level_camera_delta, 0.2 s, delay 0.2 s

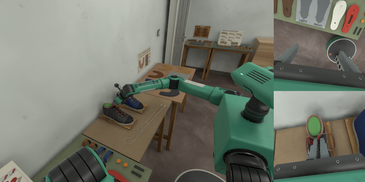R -186 675 863, -57 77 28, 45 2 89, 6. L -101 449 117, 0 100 0, 41 0 91, 110. Base. Camera 817, -1 54 84, 100 2 0

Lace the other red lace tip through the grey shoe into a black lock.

R499499501499500497494 L498500501500500500500 B500500500
